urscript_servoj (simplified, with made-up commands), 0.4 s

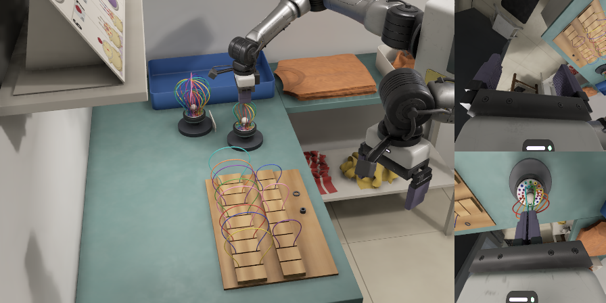R joints 96 100 -116 106 -97 72 -144, 313 -601 990, 0 0 -100, -48 -88 0, 1. L joints 117 28 -104 67 112 -99 38, 620 212 1327, 0 0 -100, 0 -100 0, 94. Torso joints 429. Base. Camera 1278 666 1976, -46 -65 -60, -80 59 -3
right: servoj([1.6782, 1.7481, -2.0160, 1.8492, -1.6871, 1.2503, -2.5148])
right: rq_move(251)
left: servoj([2.0478, 0.4934, -1.8118, 1.1717, 1.9577, -1.7280, 0.6585])
left: rq_move(0)
set_torso([0.429])
set_base([0.000, 0.000, 0.0000])

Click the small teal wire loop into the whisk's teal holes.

right: servoj([1.7101, 1.7411, -2.0820, 1.8482, -1.7010, 1.2185, -2.5028])
right: rq_move(254)
left: servoj([2.0488, 0.4959, -1.8124, 1.1731, 1.9571, -1.7296, 0.6572])
